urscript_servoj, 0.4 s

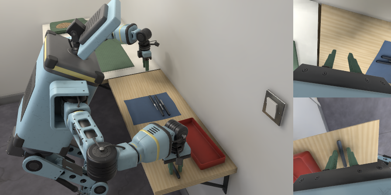R joints 110 85 -86 110 86 -83 114, 423 -478 17, 0 -1 -100, -100 -2 0, 29. L joints 122 55 -86 102 91 -94 48, 524 300 92, 0 -1 -100, 1 -100 1, 38. Torso joints 341. Base. Camera 119 -1259 936, 21 81 -55, 96 -28 -5
servoj([1.9204, 1.4821, -1.4982, 1.9220, 1.5034, -1.4558, 1.9958]) # right
rq_move(187) # right
servoj([2.1353, 0.9514, -1.5043, 1.7758, 1.5946, -1.6369, 0.8351]) # left
rq_move(166) # left
set_torso([0.341])
set_base([0.000, 0.000, 0.0000])

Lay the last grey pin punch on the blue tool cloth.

rq_move(201) # right
set_base([0.000, 0.000, -0.0001])
